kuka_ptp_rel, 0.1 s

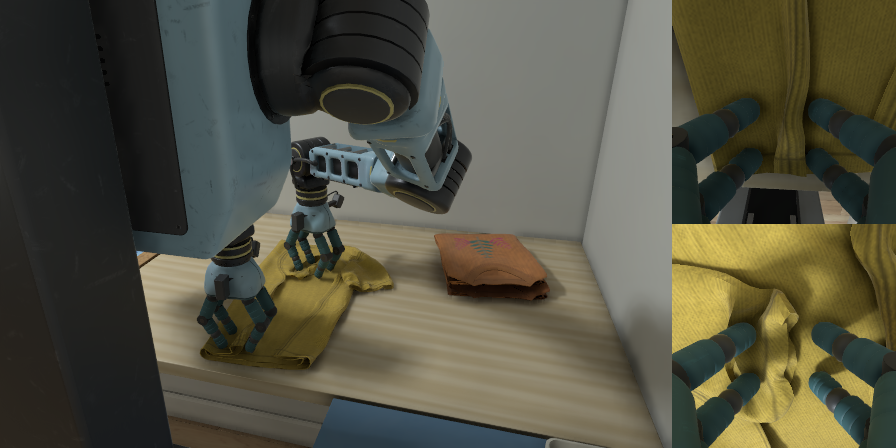R joints 52 13 -72 72 -128 86 -14, 484 -37 22, 0 0 -100, -36 -93 0, 33, tips 18 -25 131, 19 25 131, -19 25 131, -19 -24 131. L joints 54 18 -103 118 -132 86 19, 227 -2 21, 0 0 -100, 7 -100 0, 29, tips 18 22 131, 19 -22 131, -19 -22 131, -19 23 131. Torso joints 756. Base. Camera -339 -333 465, 89 27 -38, 28 -96 -2

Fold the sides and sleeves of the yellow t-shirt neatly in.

R: PTP_REL {A1 -0.07, A2 0.22, A3 0.01, A4 0.16, A5 0.01, A6 -0.05, A7 -0.05}
R: GRIP(17.5)
R: SET_thumb({thumb_x 0.0, thumb_y 2.6, thumb_z -0.7})
R: SET_index({index_x 0.0, index_y -4.5, index_z -1.1})
R: SET_middle({middle_x 0.0, middle_y -3.9, middle_z -1.5})
R: SET_ring({ring_x 0.0, ring_y 4.0, ring_z -1.2})
L: PTP_REL {A1 -0.06, A2 -0.35, A3 0.04, A4 -0.26, A5 0.03, A6 0.07, A7 0.07}
L: GRIP(28.5)
